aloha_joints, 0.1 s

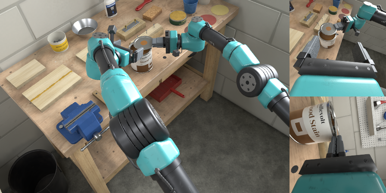R joints 1 80 17 74 58 -7, 947 -72 970, 51 86 0, 1 0 100, 2. L joints -4 51 55 53 49 91, 849 96 1091, 47 -81 -36, -86 -50 1, 94. Camera 94 387 1805, 57 -25 -79, -49 -87 -7
[-0.078, 0.882, 0.957, 0.922, 0.851, 1.595, 1.00, 0.018, 1.391, 0.297, 1.285, 1.017, -0.122, 0.02]

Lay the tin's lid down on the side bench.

[-0.078, 0.882, 0.957, 0.922, 0.851, 1.595, 1.00, 0.014, 1.378, 0.304, 1.280, 1.015, -0.112, 0.00]
